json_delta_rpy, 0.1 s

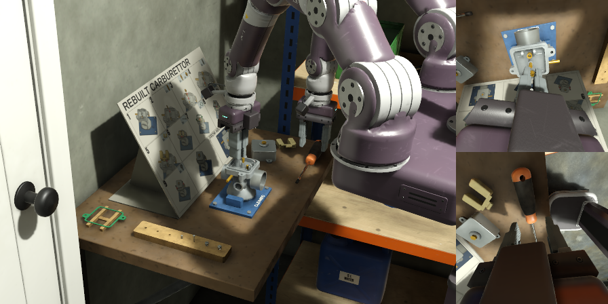R 372 -291 62, -1 1 -100, -99 -15 0, 50. L 449 -30 128, 0 1 -100, 18 98 1, 8. Base. Camera -231 1104 852, 46 -74 -48, -84 -54 3

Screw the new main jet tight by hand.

{"left": {"grip": 0.00}}
